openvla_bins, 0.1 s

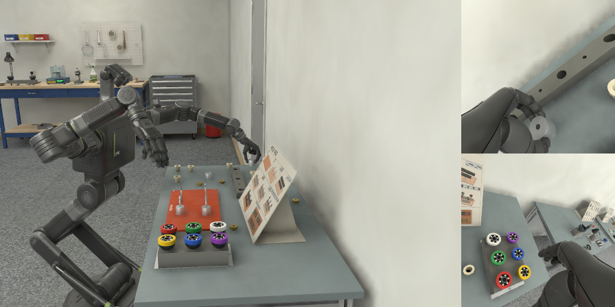R -253 20 1401, 0 96 27, 72 18 -67, 96, tips 15 -12 123, 21 106 124, 4 106 125, -13 107 122, -28 104 102. L 117 41 2342, 0 96 26, -100 2 -8, 27, tips 14 -25 124, 24 -67 126, 6 -67 125, -10 -41 60, -21 -40 54. Base. Camera 706, -1 -97 -26

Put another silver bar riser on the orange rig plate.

128 128 128 128 128 128 255 128 128 128 128 128 128 128 128 128 128 128 128 128 128 128 125 113 118 128 128 128 32 128 128 128 128 128 128 128 128 128 128 128 127 128 128 128 128 128 128
